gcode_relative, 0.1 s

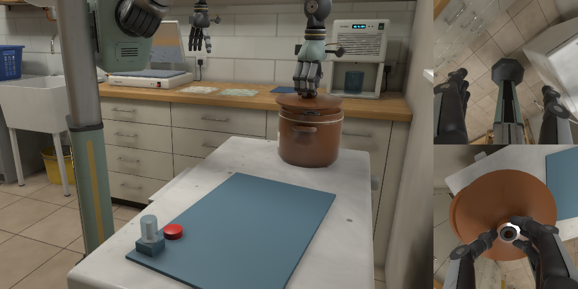R 488 -563 1085, -1 0 -100, -91 -40 1, 35, tips 0 -22 143, 23 16 144, 0 30 147, -23 18 145. L 407 59 1178, 0 0 -100, 0 -100 0, 126, tips 0 76 145, 23 -74 147, 0 -74 147, -23 -74 147. Base. Camera -224 -1373 1269, 42 85 -32, 90 -44 0

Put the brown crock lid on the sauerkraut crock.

T1 G91 G1 X9.8 Y7.7 Z-0.8 A0.0 B0.0 C0.0 S20.0
